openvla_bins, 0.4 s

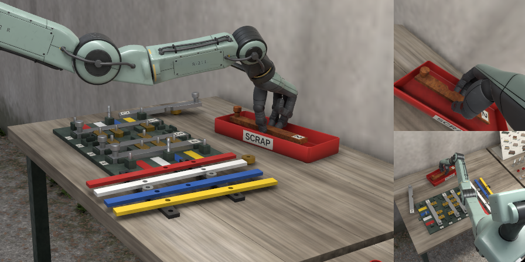R 184 -14 1631, -5 92 38, 75 -22 63, 23, tips 19 35 148, 30 77 150, 8 77 149, -14 51 67. Base. Camera 501, 1 -95 -30

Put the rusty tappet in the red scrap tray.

128 143 133 128 128 128 19 126 113 136 129 136 131 129 135 132 128 128 128 128 128 128
